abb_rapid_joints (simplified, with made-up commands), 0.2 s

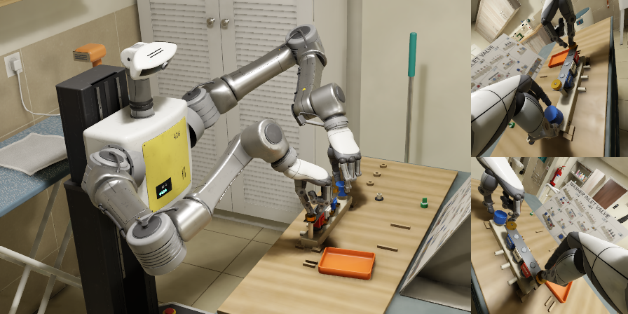R joints 75 55 -47 125 69 -84 54, 605 -94 117, 3 2 -100, 87 48 4, 0, tips 17 41 135, 18 60 135, 7 47 81, -11 44 72. L joints 106 72 -96 127 80 -42 42, 595 121 79, 3 -1 -100, -72 69 -3, 26, tips 14 -21 134, 17 -81 136, 7 -47 79, -11 -44 70. Torso joints 533. Base. Camera 1184 -1476 954, -45 79 -42, 88 47 -6
T_ROB_R: MoveAbsJ [74.9,55.4,-46.7,125.1,69.2,-84.1,53.8], v10, fine, tool0;
T_ROB_R: g_MoveTo 0.0;
T_ROB_R: Set_thumb [16.9,41.3,134.8];
T_ROB_R: Set_index [17.7,60.3,135.5];
T_ROB_R: Set_middle [6.7,47.1,80.8];
T_ROB_R: Set_ring [-10.8,43.6,71.6];
T_ROB_L: MoveAbsJ [106.3,71.7,-96.2,127.1,80.4,-41.6,42.5], v10, fine, tool0;
T_ROB_L: g_MoveTo 26.5;
T_ROB_L: Set_thumb [13.7,-21.2,134.0];
T_ROB_L: Set_index [16.6,-80.6,135.8];
T_ROB_L: Set_middle [6.9,-47.1,79.4];
T_ROB_L: Set_ring [-10.7,-43.7,70.4];
Set_torso [532.6];
Set_base [0.0,0.0,0.0];

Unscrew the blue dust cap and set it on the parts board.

T_ROB_R: MoveAbsJ [74.7,55.3,-46.9,125.1,68.9,-84.1,53.8], v10, fine, tool0;
T_ROB_R: g_MoveTo 0.2;
T_ROB_R: Set_thumb [16.9,40.7,134.3];
T_ROB_R: Set_index [17.4,60.6,135.0];
T_ROB_R: Set_middle [6.7,46.9,81.1];
T_ROB_R: Set_ring [-10.8,42.9,71.1];
T_ROB_L: MoveAbsJ [101.2,70.8,-87.0,118.7,107.7,-42.5,1.0], v200, fine, tool0;
T_ROB_L: g_MoveTo 26.0;
T_ROB_L: Set_thumb [14.1,-21.2,134.0];
T_ROB_L: Set_index [16.7,-81.1,135.8];
T_ROB_L: Set_middle [6.9,-47.0,80.3];
T_ROB_L: Set_ring [-10.7,-43.7,70.6];
Set_base [0.0,0.1,0.0];
